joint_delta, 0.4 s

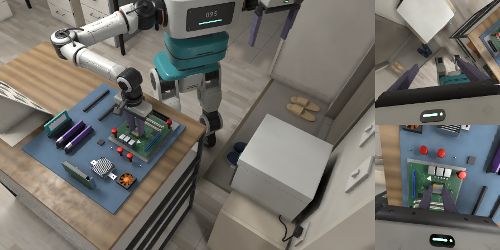R joints 66 80 -66 116 -94 92 90, 375 -385 47, -1 0 -100, -81 -58 1, 30. L joints 129 35 -86 103 128 -107 74, 346 136 327, 0 0 -100, 0 -100 0, 128. Torso joints 355. Base. Camera 1029 -497 903, -56 28 -78, 38 92 6

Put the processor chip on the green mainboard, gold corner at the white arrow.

R500499501496503501501515 L500500500500500500500500 B500500500
